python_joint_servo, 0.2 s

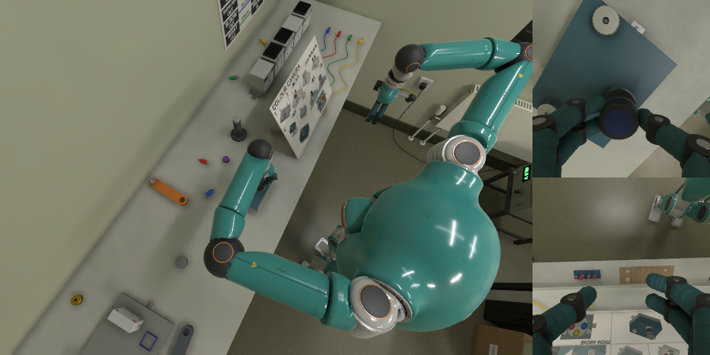R joints 106 112 -81 134 111 -88 -61, 300 -355 241, -1 0 -100, -25 97 1, 49, tips 0 -34 145, 12 33 147, -12 32 147. L joints 96 47 -77 97 -89 85 -62, 471 83 119, -1 1 -100, -69 -73 0, 28, tips 0 22 145, 12 -23 146, -12 -23 146. Torso joints 464. Base. Camera 250 337 969, 24 -31 -92, -77 -64 2
right.servo_j([1.851, 1.956, -1.414, 2.333, 1.941, -1.533, -1.057])
right.gripper.move(0.049)
right.move_thumb(0.000, -0.034, 0.145)
right.move_index(0.012, 0.033, 0.147)
right.move_middle(-0.012, 0.032, 0.147)
left.servo_j([1.673, 0.812, -1.348, 1.699, -1.548, 1.479, -1.089])
left.gripper.move(0.028)
left.move_thumb(0.000, 0.022, 0.145)
left.move_index(0.012, -0.023, 0.146)
left.move_middle(-0.012, -0.023, 0.146)
torso.move(0.464)
base.move(0.000, 0.000, 0.000)

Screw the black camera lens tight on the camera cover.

right.servo_j([1.849, 1.955, -1.415, 2.332, 1.940, -1.532, -1.057])
right.gripper.move(0.050)
right.move_index(0.012, 0.033, 0.146)
right.move_middle(-0.012, 0.033, 0.147)
left.servo_j([1.674, 0.810, -1.351, 1.704, -1.558, 1.480, -1.029])
left.gripper.move(0.013)
left.move_thumb(0.000, -0.007, 0.131)
left.move_index(0.012, 0.000, 0.138)
left.move_middle(-0.012, 0.001, 0.137)
